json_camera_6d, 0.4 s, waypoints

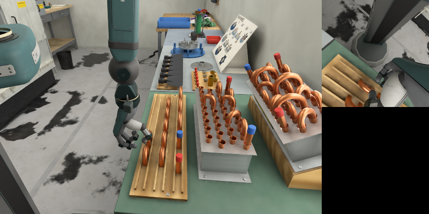R -56 114 615, 60 73 33, -78 44 44, 14, tips 17 27 106, 17 67 107, 6 43 74. Base. Camera 468, -1 -85 -53
{"arm": {"position": [-0.056, 0.114, 0.615], "rotation": [-0.174, 0.526, -0.832, -0.780, 0.442, 0.443], "gripper": 0.014, "thumb": [0.017, 0.027, 0.106], "index": [0.017, 0.067, 0.107], "middle": [0.006, 0.043, 0.074]}, "base": [0.000, 0.000, 0.000]}

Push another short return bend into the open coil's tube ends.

{"arm": {"position": [-0.046, 0.128, 0.620], "rotation": [-0.174, 0.526, -0.832, -0.781, 0.441, 0.443], "gripper": 0.013, "thumb": [0.017, 0.029, 0.106], "index": [0.017, 0.065, 0.107], "middle": [0.006, 0.043, 0.074]}, "base": [0.001, 0.000, 0.000]}
